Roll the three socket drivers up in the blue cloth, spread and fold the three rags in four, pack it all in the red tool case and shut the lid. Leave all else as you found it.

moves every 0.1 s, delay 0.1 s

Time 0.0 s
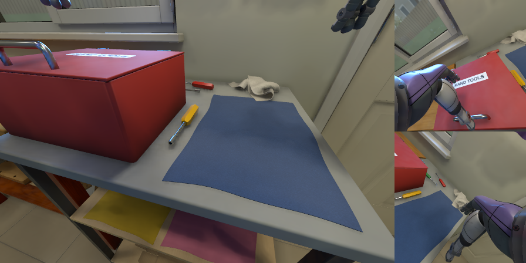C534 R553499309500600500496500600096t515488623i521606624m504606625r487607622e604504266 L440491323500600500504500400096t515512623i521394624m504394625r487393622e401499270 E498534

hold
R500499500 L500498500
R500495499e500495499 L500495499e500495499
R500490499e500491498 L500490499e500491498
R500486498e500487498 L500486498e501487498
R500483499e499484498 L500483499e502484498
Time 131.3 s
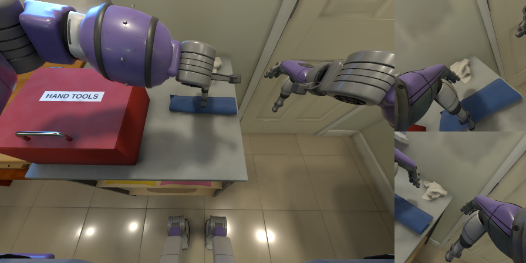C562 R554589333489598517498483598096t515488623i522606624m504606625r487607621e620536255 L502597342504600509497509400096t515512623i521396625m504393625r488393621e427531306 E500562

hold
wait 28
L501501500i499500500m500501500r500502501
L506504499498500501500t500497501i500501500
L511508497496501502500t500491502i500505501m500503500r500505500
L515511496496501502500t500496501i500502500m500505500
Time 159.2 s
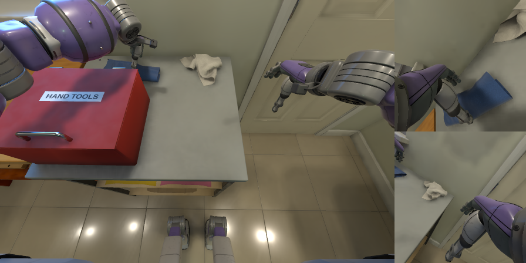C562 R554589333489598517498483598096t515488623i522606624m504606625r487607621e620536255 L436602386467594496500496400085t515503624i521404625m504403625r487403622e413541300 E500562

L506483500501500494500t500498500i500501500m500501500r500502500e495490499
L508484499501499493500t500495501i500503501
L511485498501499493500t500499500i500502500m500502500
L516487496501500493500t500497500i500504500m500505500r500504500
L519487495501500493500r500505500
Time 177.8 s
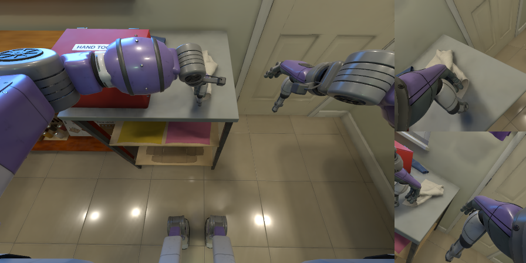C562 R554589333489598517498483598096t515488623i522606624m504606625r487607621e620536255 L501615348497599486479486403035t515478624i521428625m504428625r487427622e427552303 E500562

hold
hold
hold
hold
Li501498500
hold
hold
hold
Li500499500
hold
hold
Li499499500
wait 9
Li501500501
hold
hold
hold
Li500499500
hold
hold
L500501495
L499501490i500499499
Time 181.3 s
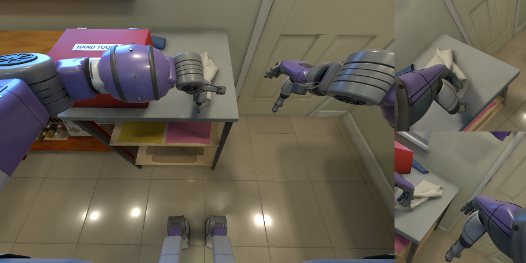C562 R554589333489598517498483598096t515488623i522606624m504606625r487607621e620536255 L500615339498599487479486403036t515478624i521427625m504428625r487427622e424553301 E500562

L497500479
L497501478e494500498
L498501479
L498501482i501501501
L498501483
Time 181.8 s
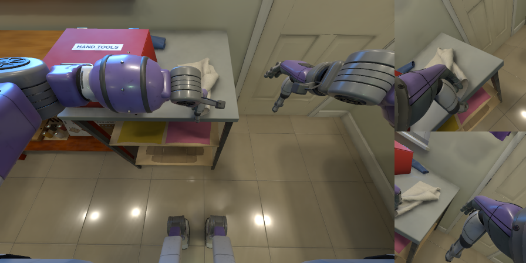C562 R554589333489598517498483598096t515488623i522606624m504606625r487607621e620536255 L499615328498599487479487403035t515478624i520428625m504428625r487427622e420553300 E500562

L499501486
L499501490
L499501495
hold
hold
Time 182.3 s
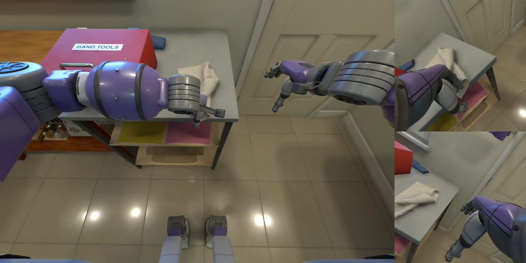C562 R554589333489598517498483598096t515488623i522606624m504606625r487607621e620536255 L498615323498599487479487403035t515478624i521428626m504428625r487427622e418555298 E500562

hold
L500502500
Li499501499
hold
hold
hold
Li500499500
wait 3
Li501499501m501499501
L500500500501500500500
L500499499506499499500
L499499498511497498500
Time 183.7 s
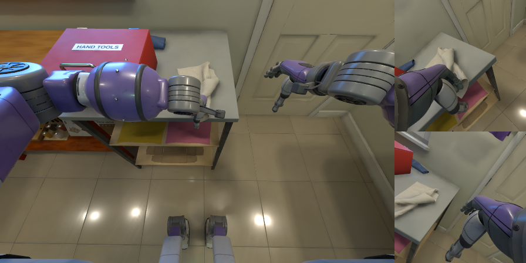C562 R554589333489598517498483598096t515488623i522606624m504606625r487607621e620536255 L498615323498599488479488403035t515478624i521428626m504428626r487427622e419555298 E500562

L499498496515496497500
L500499496517496497500m499500499e500509496
L501500497517496497500
L501501498516497498500
L501502498516497498500
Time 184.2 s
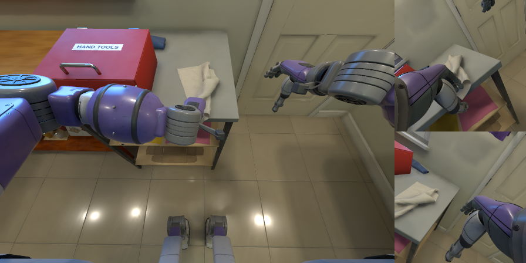C562 R554589333489598517498483598096t515488623i522606624m504606625r487607621e620536255 L498615322502599515486515402036t515478624i521428626m504428625r487427622e418559296 E500562

L501503498516497498500
L501504498516496498500
L501504499516496498500e510513496
L501505499516497499500
L501504499516497499500
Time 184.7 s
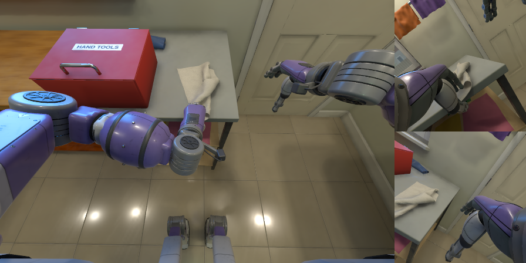C562 R554589333489598517498482598096t515488623i522606624m504606625r487607621e620537255 L499616323504590543493543410036t515478624i521428626m504428625r487427622e421567294 E500562

L500505498516496499500
L500504499516496499500
L501504500517496499500
L501504500517496500500e510522486
L501504500518496500500e508527479
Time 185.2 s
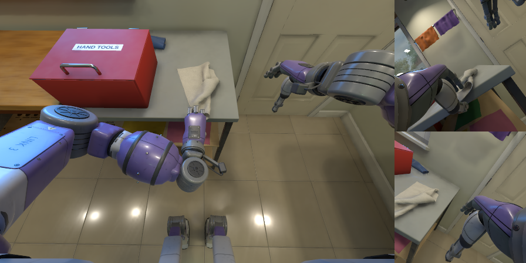C562 R554589333489598517498483598096t515488623i522606624m504606625r487607621e620536255 L499617323502574568499568426036t515478624i521428626m504428625r487427622e427575290 E500562

L500504500519496500500e508528476
L500504501519495500500e510524478
L501504502518495501500e512520481
L501503502517496501500e512518482
L501503502514497501500e510515484
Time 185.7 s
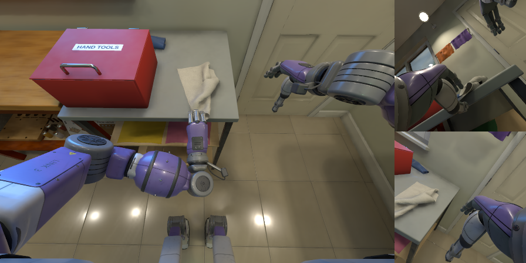C562 R554589333489598517498483598096t515488623i522606624m504606625r487607621e620536255 L499619325494548587503588452036t515478624i521428626m504428625r487427622e433588280 E500562

L500502501511497501500
L500502501508498501500e508507492
hold
L500501500501500500500
hold
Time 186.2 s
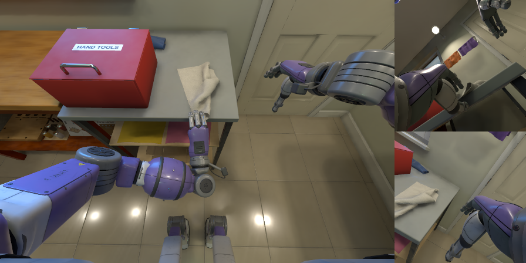C562 R554589333489598517498483598096t515488623i521606624m504606625r487607621e620536255 L499619325490534593503594466036t515478624i521428626m504428625r487427622e437593274 E500562

L500500500
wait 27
Li500502499r500501500
Lt500496500i500506499m500504500r500505500
Li500505500r500505500
Lt500496500m500504500r500505500
Lt500496500i500504500m500504500r500505500
Li500505500m500504500r500505500
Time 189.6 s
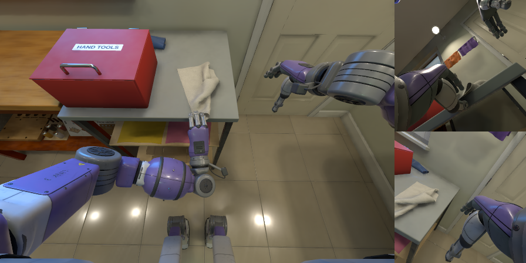C562 R554589333489598517498483598096t515488623i522606624m504606625r487607621e620536255 L499619325491534593503594466028t515475624i521433625m504431625r487432622e437593274 E500562

Lt500497500i500505500m500504500r500505500
Lt500496500i500505500m500504500r500506500
Li500505500m500504500r500506500
Lt500496500i500505500m500504500r500506500
Lt500496500i500505500m500504500r500506500
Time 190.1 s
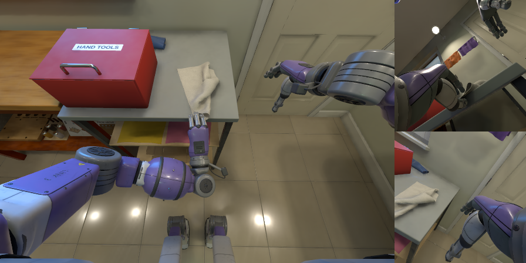C562 R554589333489598517498483598096t515488623i522606624m504606625r487607621e620536255 L499619325491534593503594466016t515470624i521440625m504437625r487441622e437593274 E500562

Lt500496500i500505500m500505500r500506500
Lt499496500i500506500m500505500r500505500
Lt499496500m500505500
Lt500496500i500506499m500505500r500505500
Lt500496500i499506498m500505500
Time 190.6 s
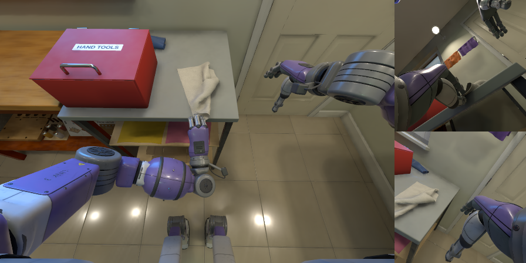C562 R554589333489598517498483598096t515488623i522606624m504606625r487607621e620536255 L499619325491534593503594466003t515464624i522447626m504445625r487449622e437593274 E500562

Lt500495500m500505500
Lt500494500i499503499m500505500
Lt500493500i500502499m500505500
Lt500493499i500503499m501503499
Lt502483494i499511496m501506497
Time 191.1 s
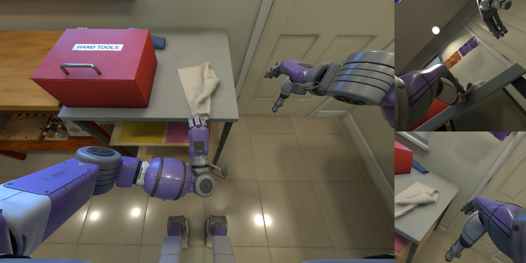C562 R554589333489598517498483598096t515488623i522606624m504606625r487607621e620536255 L499619325491534593503594466000t514461626i521447626m503449627r487453622e437593274 E500562

Lt503472487i498518493m501510494
Lt504466482i497522490m501513493
Lt505467483
hold
hold
